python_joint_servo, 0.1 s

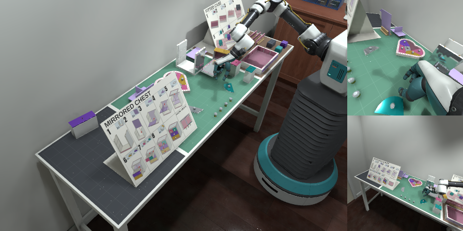R joints -4 119 105 -102 38 -91, 524 -402 59, 25 26 -93, 71 -71 -1, 14, tips 15 27 124, 15 67 126, 6 44 74, -10 40 66, -21 39 60. Torso joints 195. Base. Camera 1494 444 997, -44 -56 -70, -81 59 3
arm.servo_j([-0.076, 2.080, 1.824, -1.777, 0.655, -1.590])
arm.gripper.move(0.014)
arm.move_thumb(0.015, 0.027, 0.124)
arm.move_index(0.015, 0.067, 0.126)
arm.move_middle(0.006, 0.044, 0.074)
arm.move_ring(-0.010, 0.040, 0.066)
arm.move_little(-0.021, 0.039, 0.060)
torso.move(0.195)
base.move(0.000, 0.000, 0.000)

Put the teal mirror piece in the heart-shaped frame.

arm.servo_j([-0.073, 2.091, 1.852, -1.795, 0.659, -1.572])
arm.gripper.move(0.013)
arm.move_middle(0.006, 0.043, 0.074)
